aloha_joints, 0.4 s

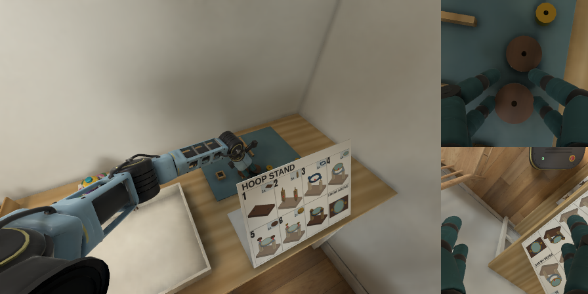R joints -32 83 61 131 -75 115 129, 309 -361 370, 0 0 -100, 0 100 0, 112, tips 19 -66 131, 19 66 131, -19 66 131, -19 -66 131. L joints 53 18 -65 58 -125 55 -92, 625 92 47, 34 -24 -91, -59 -81 -1, 29, tips 19 23 131, 19 -23 131, -19 -28 132, -19 28 132. Torso joints 780. Base. Head 20 46. Camera 130 26 681, 65 24 -72, 34 -94 0
[0.921, 0.320, -1.138, 1.014, -2.186, 0.966, -1.597, 0.26, 0.019, 0.023, 0.131, 0.019, -0.023, 0.131, -0.019, -0.028, 0.132, -0.019, 0.028, 0.132, -0.550, 1.455, 1.057, 2.283, -1.301, 2.013, 2.257, 1.00, 0.019, -0.066, 0.131, 0.019, 0.066, 0.131, -0.019, 0.066, 0.131, -0.019, -0.066, 0.131, 0.780, 0.000, 0.000, 0.000, 0.350, 0.798]

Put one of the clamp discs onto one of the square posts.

[0.944, 0.353, -1.132, 1.090, -2.181, 1.022, -1.563, 0.27, 0.019, 0.024, 0.131, 0.019, -0.023, 0.132, -0.019, -0.010, 0.127, -0.019, 0.011, 0.127, -0.550, 1.454, 1.058, 2.283, -1.302, 2.013, 2.257, 1.00, 0.019, -0.066, 0.131, 0.019, 0.066, 0.131, -0.019, 0.066, 0.131, -0.019, -0.066, 0.131, 0.780, 0.000, 0.000, 0.000, 0.348, 0.799]
